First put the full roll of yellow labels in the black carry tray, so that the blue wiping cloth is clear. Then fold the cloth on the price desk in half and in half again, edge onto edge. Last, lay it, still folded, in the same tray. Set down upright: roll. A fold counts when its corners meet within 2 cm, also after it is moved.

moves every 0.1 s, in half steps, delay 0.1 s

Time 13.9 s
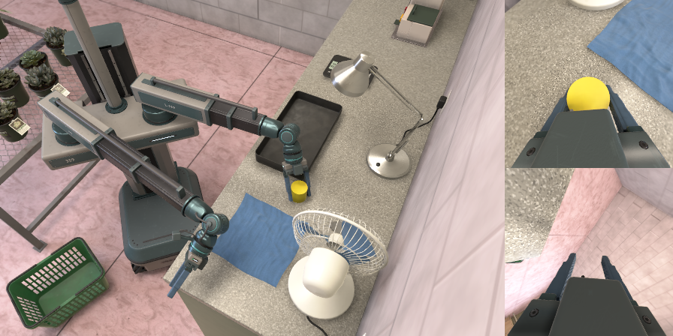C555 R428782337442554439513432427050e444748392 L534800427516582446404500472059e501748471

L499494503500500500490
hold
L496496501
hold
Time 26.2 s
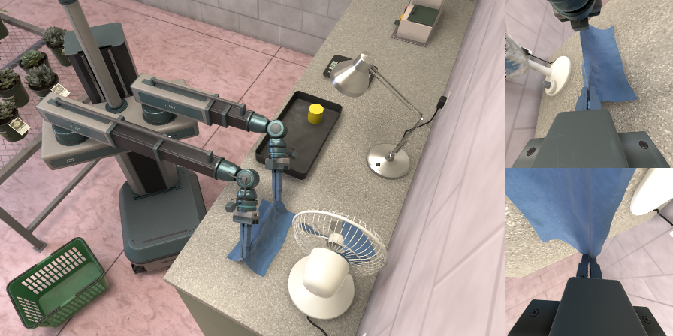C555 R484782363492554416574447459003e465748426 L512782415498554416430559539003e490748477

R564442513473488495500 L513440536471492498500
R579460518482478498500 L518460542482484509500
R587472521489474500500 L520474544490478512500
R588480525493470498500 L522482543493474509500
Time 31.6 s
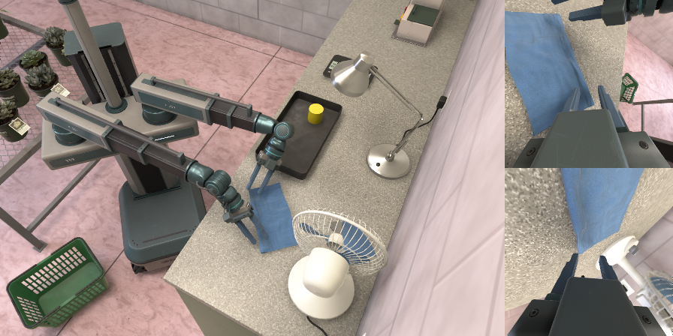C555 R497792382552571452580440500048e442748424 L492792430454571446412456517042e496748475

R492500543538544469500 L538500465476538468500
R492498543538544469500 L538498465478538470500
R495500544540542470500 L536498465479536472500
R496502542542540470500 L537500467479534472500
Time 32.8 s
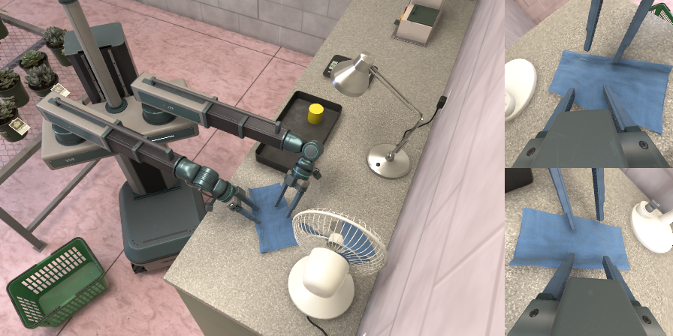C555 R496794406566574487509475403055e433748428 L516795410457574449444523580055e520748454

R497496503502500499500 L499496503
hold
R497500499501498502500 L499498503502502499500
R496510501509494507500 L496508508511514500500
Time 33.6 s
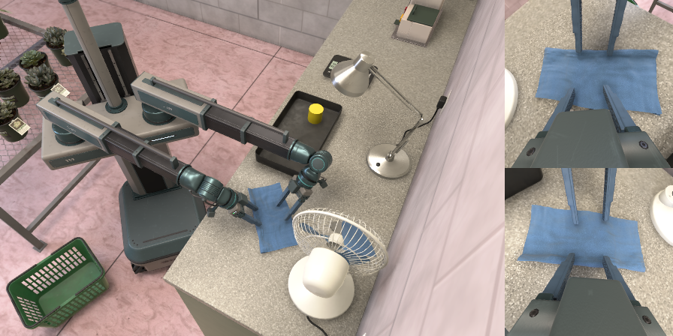C555 R495800407557582505519493402055e437748420 L516799412449582473464508593055e525748444

R496510501509492514500 L497512503516518490500
R496504501 L497504503506510493500
hold
hold
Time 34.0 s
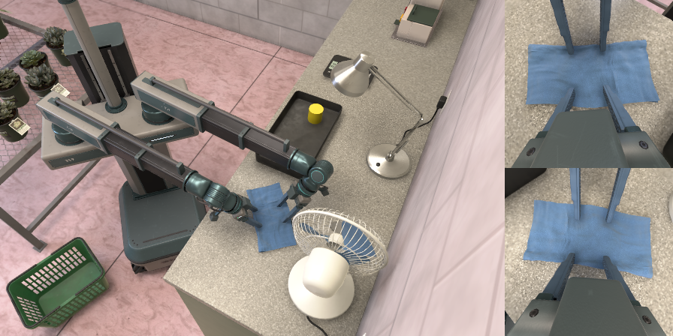C555 R495802407549586512524500403055e443748414 L516802412451586488476500597055e525748434

hold
R498502501499500503500
R498504501
R498502501499500503500
hold
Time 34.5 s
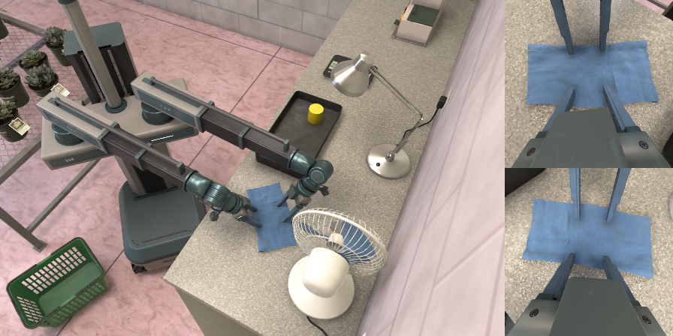C555 R495802407549587512524500403055e443748414 L516802412451586488476500597055e526748434

hold
R498502501498498501490 L500500500500500500490
R498502501498498501490 L500500500500500500490
R498502501500500500490 L500500500500500500490
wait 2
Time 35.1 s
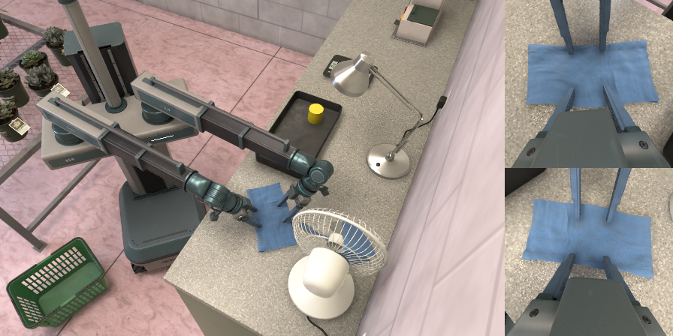C555 R495802407549586512524500403055e443748414 L516802412450586488476500597055e526748434

R500502500499500503490 L500500500501498497490
R500502500499500503490 L500500500501498497490
R501502497499500503490 L500500500499500498490
R499502498498500501490
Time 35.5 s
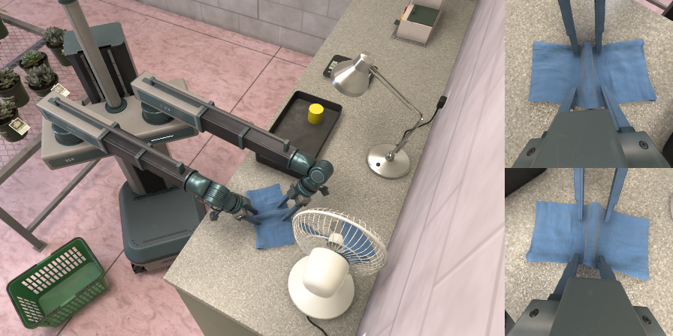C555 R495802407549586512524500403036e443748414 L516802412450586488476500597045e526748434

R499500498498500501490 L500500500500498500490
R499502498499500503490 L500500500502498499490
R499502498499500503490 L500500500501500497490
L500502500499500498490
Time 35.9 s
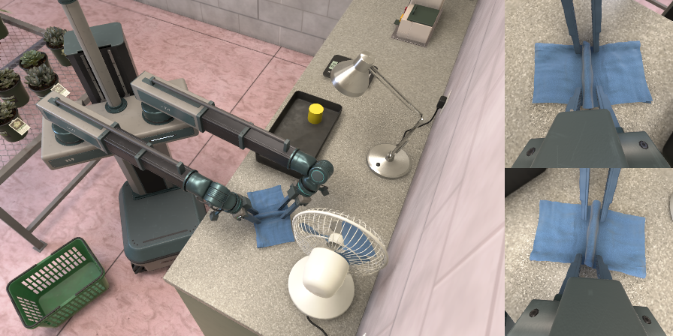C555 R495802407549586512524500403027e443748414 L516802412450586488476500597026e526748434

R499502498498500501491 L500500500499498498490
R499502498498500501491 L499500498500498500490
R501502497499500503495 L499500498502500499492
R501502497499500503495 L500502500501500497492
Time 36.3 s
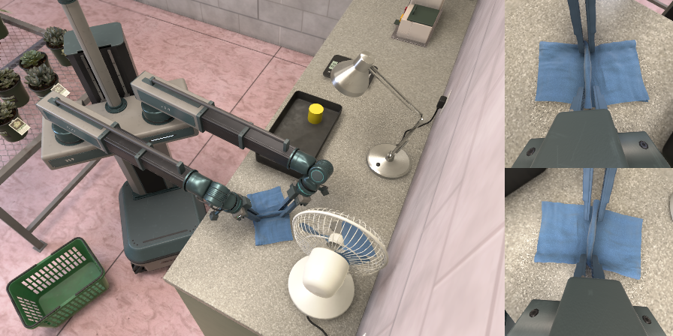C555 R495802407549586512524500403009e443748414 L515802412450586488476500597016e526748434

L500502500499498498492
hold
L499500498500500500492
hold
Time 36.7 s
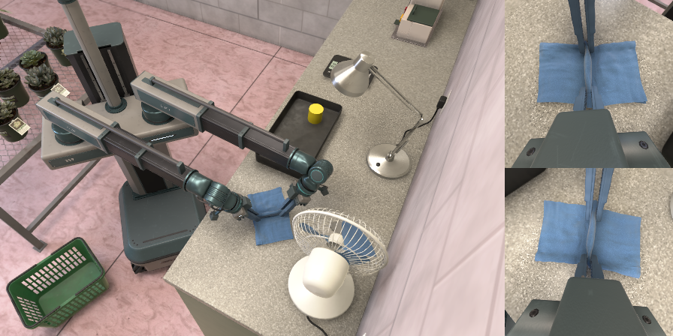C555 R495802407549587512524500403007e443748414 L515802412451586488476500597009e525748434

hold
hold
R499496498500498496500
R499490498502500493516
R501492497502500493500
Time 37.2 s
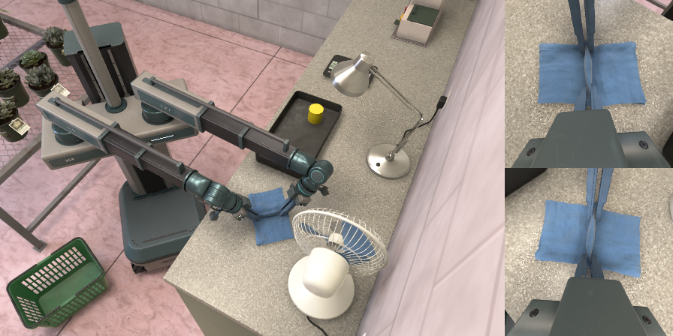C555 R495802407550586512524500403007e442748414 L515802412450586488477500597006e526748434

R499496498
R498498501500500500500
R500500504
R498498507
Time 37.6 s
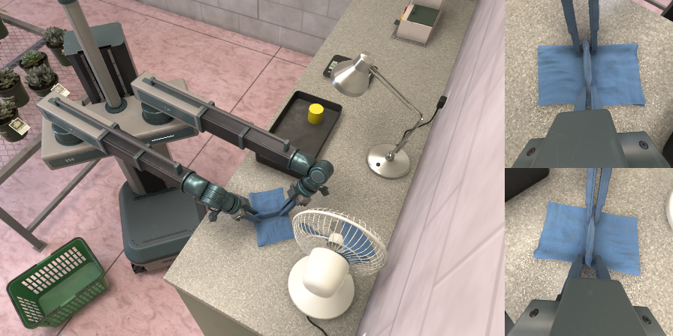C555 R495801407552584513524500403023e441748414 L515802412450586488477500597006e526748434

R498498505
R497502503499500503500
R499506503498500507500
R500506500498500507500
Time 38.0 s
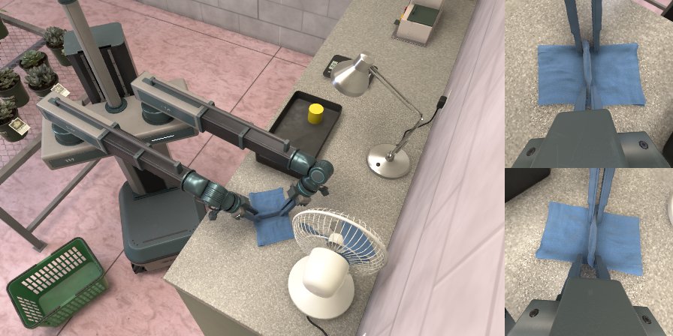C555 R494801408551585513524500403023e441748415 L515802412450586488477500597006e526748434

R499504498500500504490
R499502498499500503490
R499502498498500501490
hold
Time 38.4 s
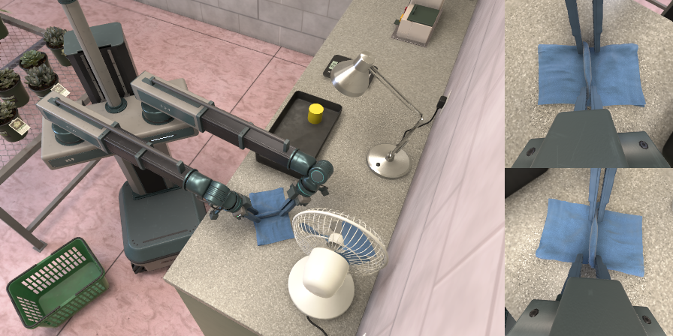C555 R495802408549586512524500403023e443748415 L515802412450586488477500597006e526748434

R499502498501500502490
R499502498501500502493
R499502498498500501493
R499502498498500501493
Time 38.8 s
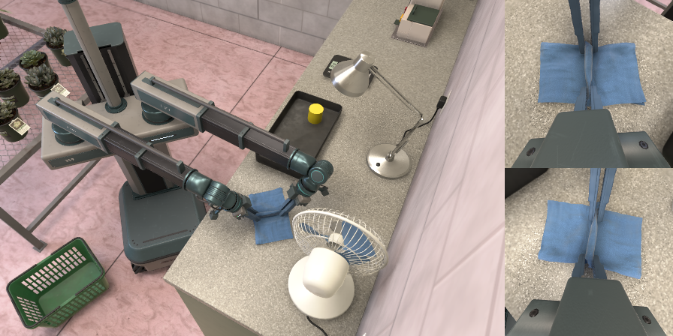C555 R494802408549586512524500403014e443748415 L515802412450586488477500597006e526748434

R500502500501500502495
hold
hold
hold
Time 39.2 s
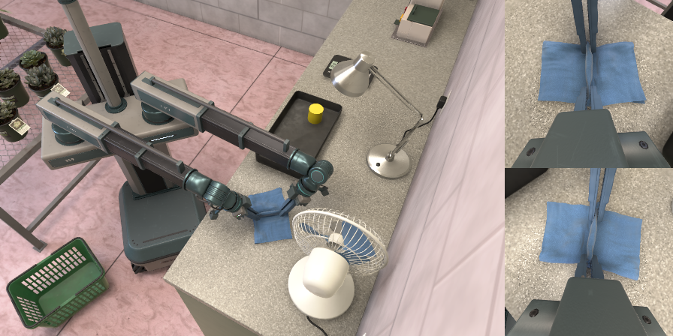C555 R494802408549586512524500403006e443748415 L515802412450586488477500597006e526748434

R499502498
hold
R499502498499500503490
hold
hold
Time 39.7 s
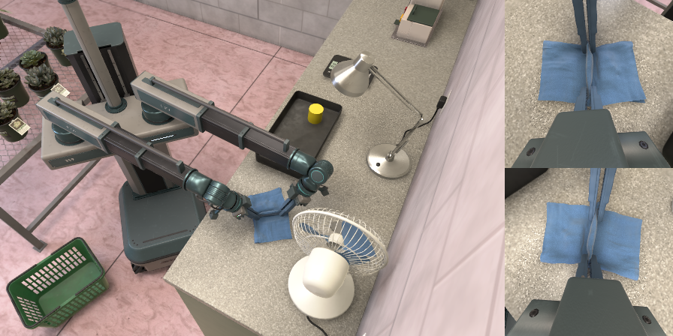C555 R494802409549586512524500403004e443748415 L515802412450586488477500597006e526748434

R501488497485500488500 L499488498481502505500
R503474497471502474500 L499474496463506509500
R502460499464504471500 L497462497454506508500
R499456498461502474500 L494456496453506507500
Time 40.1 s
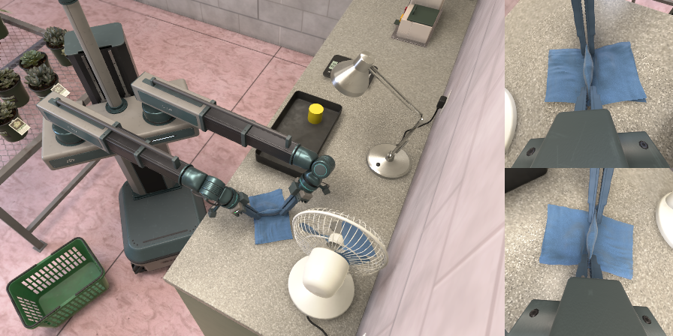C555 R495799408559581500522484404004e438748420 L516799412446580474479517596005e527748439

R499456496460500478500 L494456496454508502500
R500456494460500483500 L497456492452506498500
R499454492457502486500 L499454492454504496500
R500450489455502487500 L499452492456504495500
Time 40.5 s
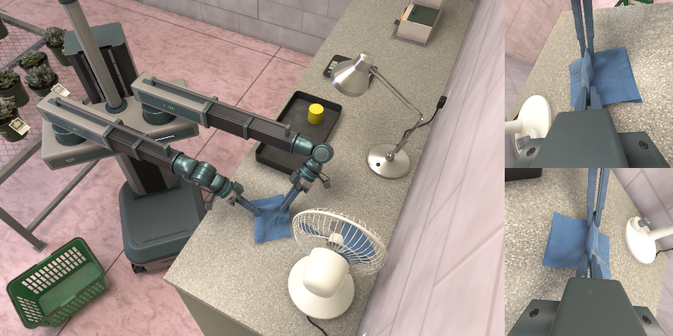C555 R496791406570568476517453414004e430748433 L515790410444567451484549585005e528748451

R501444487453500488500 L499446485456504497500
R502440482455498487500 L501440480457506499495
R504436471457496486500 L503436469458510501500
R506436457457496488500 L505436456460510502500
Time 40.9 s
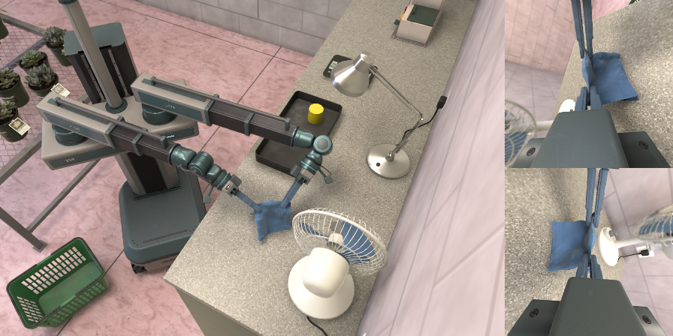C555 R497779403575549457512425435004e427748441 L516779406443549434489575565005e528748458

R508452440468502493500 L507452438473508501500
R509476437482506498500 L508476435488504502500
R499502485497508503500 L501500487504498500500
R488520547511508507500 L489518551515494499500
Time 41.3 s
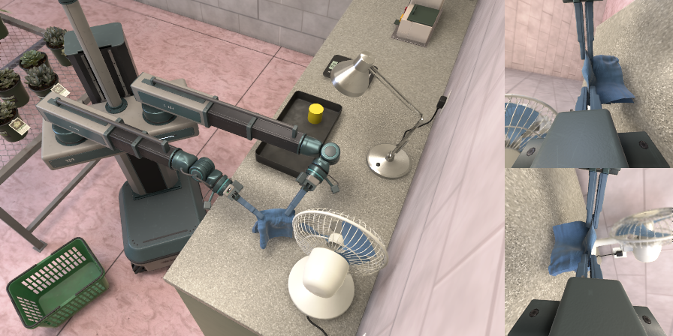C555 R499772391576538447509413451004e428748437 L518772394439537430491584553004e533748450

R481520582513506506500 L482520583516494498500
R482518583513504506500 L482518583515496499500
R484518583512504504500 L484516583513498500500
R484518583512502504500 L484516583513498500500
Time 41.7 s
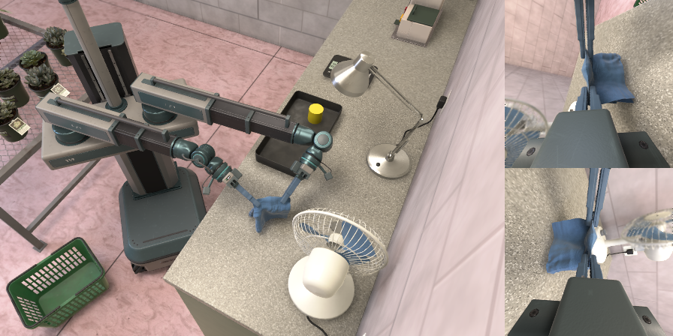C555 R496777407572546447510419443004e427748449 L515777411442545432489578562004e528748462

R482520583513502506500 L485518582515496499500
R483526581515504507500 L485526580518494498500
R485540574523508511500 L486540573526492495500
R486554565530510517500 L486554567535490491500
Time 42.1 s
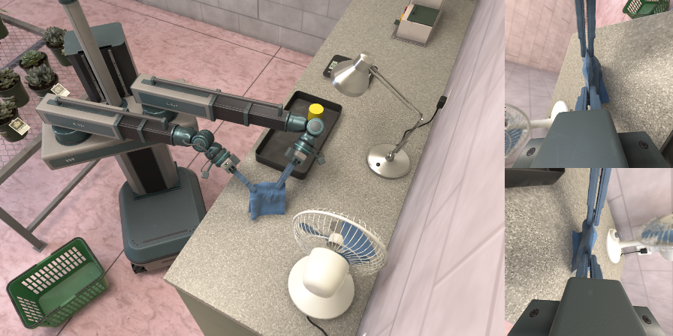C555 R492782425568555451512426434004e425748462 L512782429445554436487570571004e523748475

R487562556534512522500 L490560559540486487500
R488560549534512524500 L491560550539486485500
R490550542530510523500 L492550541535488485500
R492538531524508519500 L494536530527492486500
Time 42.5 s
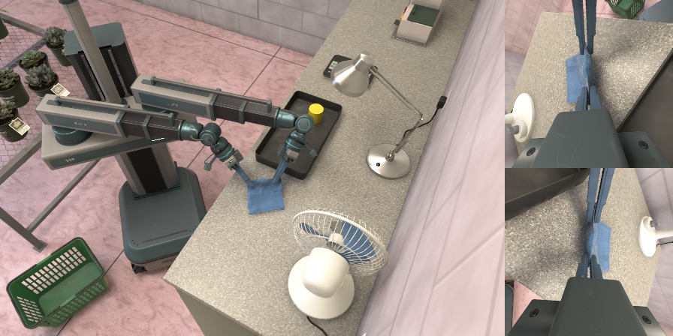C555 R490794436555573460515444418004e431748468 L510794440455573448484551585004e514748480

R495520517 L497518516514496491500
R497504503503502503500 L498504505
L498498501502500499500
hold
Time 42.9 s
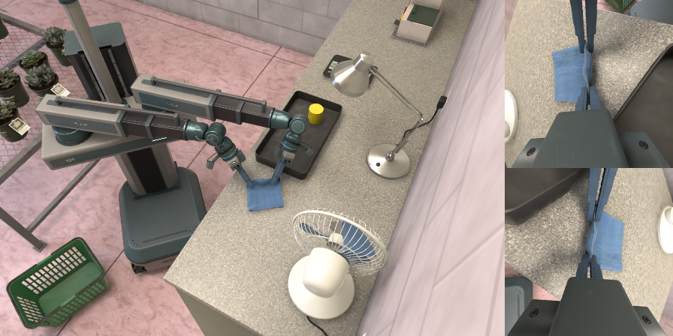C555 R489799440546582466516454412004e435748468 L510799444462581456484541590004e509748480

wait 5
R497498499500500500511 L498496501500500500512
R497496499500500500521 L498496501500500500521
R499496496 L499494496
R500494494499500498530 L499492492498500501530
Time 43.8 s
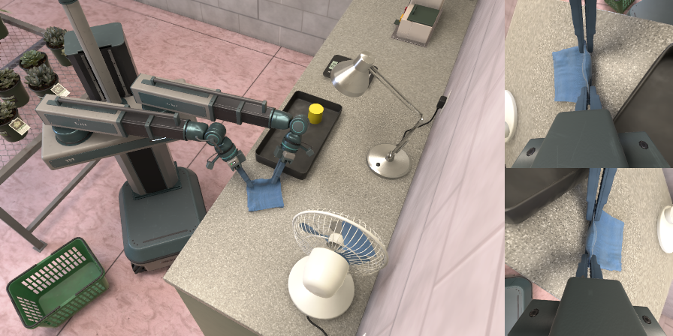C555 R489799440547582466516454412004e435748468 L510799444462581456484541590004e509748480

R499492492499500496500 L501492491497500503500
R499492492499500496500 L499492492
R499492492499500496500 L499492492496500501500
R501492491497500497500 L499492492
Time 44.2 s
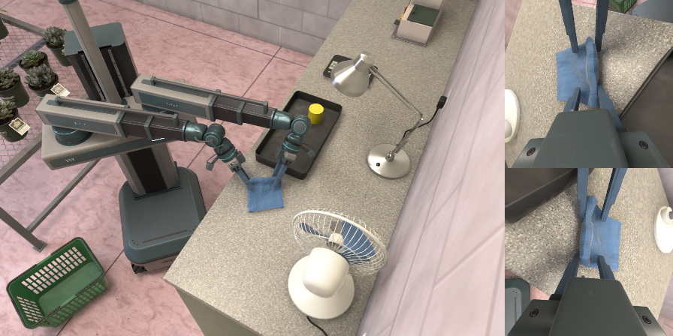C555 R489798438548580465515453413034e434748467 L510798442460580455483542589034e511748479

hold
L497496499
L497496499
hold
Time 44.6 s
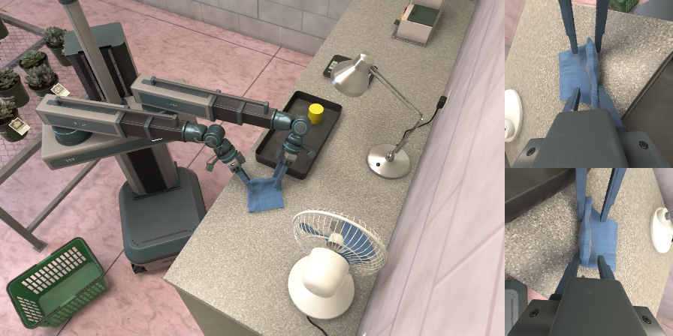C555 R490798437549579464514452413034e434748466 L510798441460579454483543589034e511748478

hold
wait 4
R497496503500500500488 L498496501500500500488
hold
R498496501
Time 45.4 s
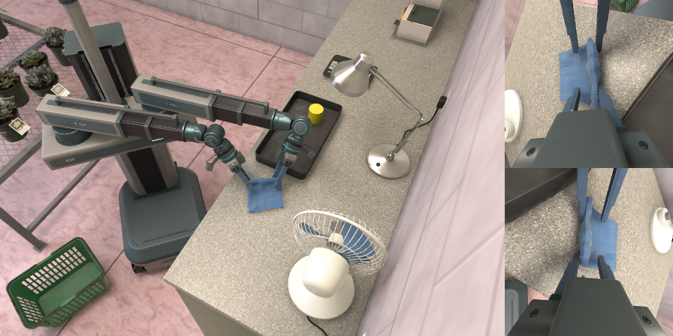C555 R490798437549579464514452413034e434748466 L510798441460579454483543589034e511748478

hold
hold
hold
R497498503502500499488 L497498503500500500488
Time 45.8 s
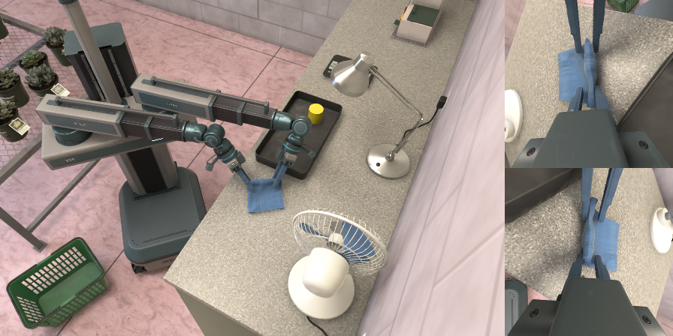C555 R490798437549579464514452413022e434748466 L510798441460579454483543589022e511748478

R496500508503500501500 L496500508502500499500
R495502510501500504495 L496500512503500497490
R496504512502500506495 L497502514503500497500
R498502511503500503500 L496502512503500497500
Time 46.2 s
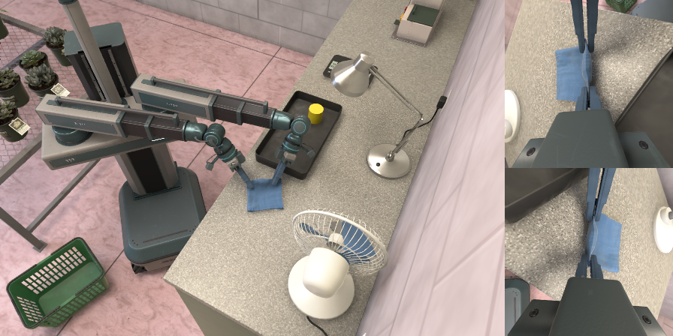C555 R489799439548581465515453413005e434748467 L510799443461580455484542589003e510748479

R496500508503500501500 L496500508
hold
R499498503500500500490
R499498503 L499498503
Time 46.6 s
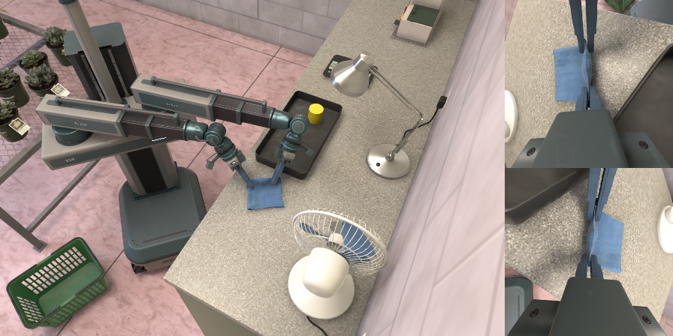C555 R489799440547582466515455412005e435748468 L510799444462581456484541590003e509748480

R498498505 L498496505
R495498508500500500500 L495496510
R494498513 L494496513
R497496514 L497498514
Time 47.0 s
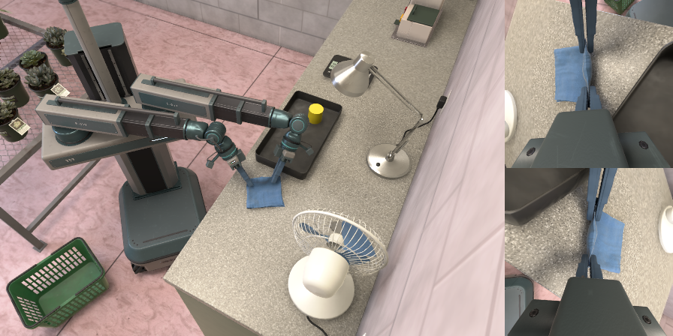C555 R489799442546582466515455412004e435748469 L509799446462581456484541590003e509748481

R498496511 L498498511
R496498508 L496496508
hold
hold
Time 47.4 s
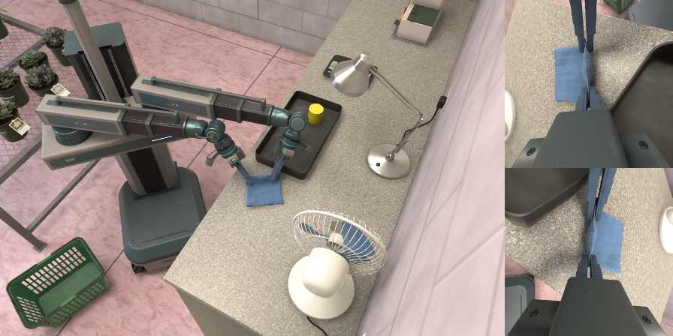C555 R489799444546582466515455412004e434748471 L509799448462581456484541590003e509748483

hold
hold
R498496501500500500510 L498498501502500499510
hold
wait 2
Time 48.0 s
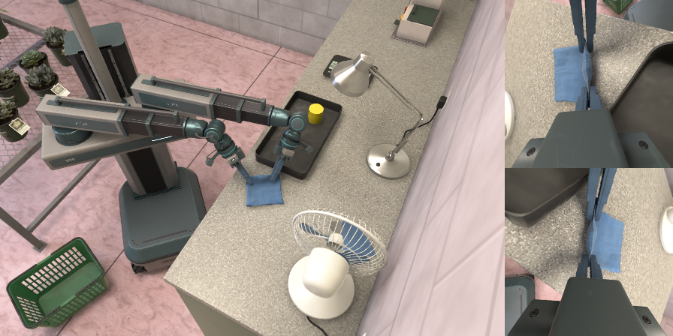C555 R488799444546582466516455412007e434748471 L509799448462582457484540590003e509748483

hold
hold
R498496501500500500511 L497494499498500501511
R499494498499500498500 L499494496
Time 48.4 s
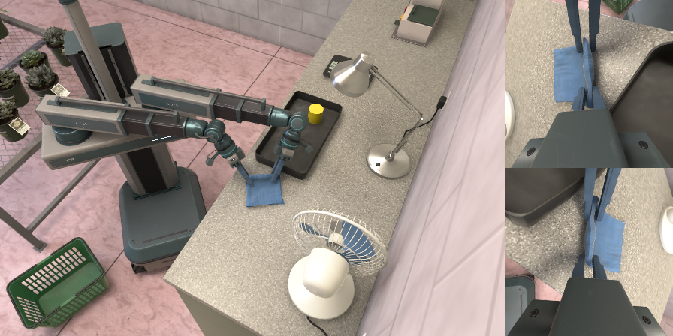C555 R488799444546582466516455412020e434748471 L509799448462582457484540590020e509748483

R500492494 L500494494498500501500
R498492490497500497500 L499492492498500501500
R498492490 L499492492497500503500
L498494494
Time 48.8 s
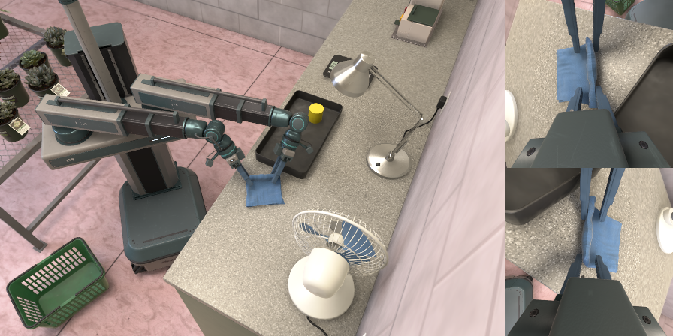C555 R489798442548581465515453413025e434748470 L509798446461581455484542589024e509748482

R499496498499500498500
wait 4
R498496501500500500489 L498496501500500500489
R498498501500500500475 L498496501500500500475
R498500505501500502500 L498498505501500497500
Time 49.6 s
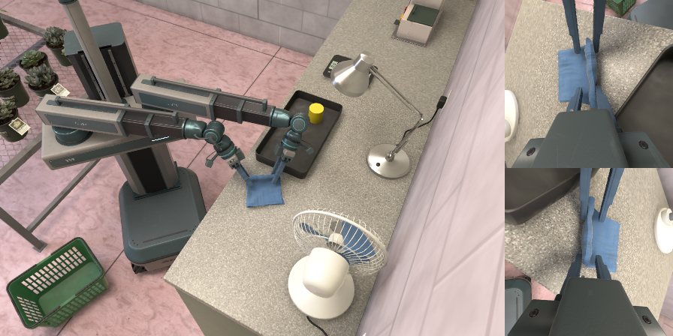C555 R489798442548580465514453413025e433748470 L509798445460580455483542589024e510748482

R497502510501500504500 L497502510
R495502510 L497500510503500497500
R497500510503500501500 L497500510
hold
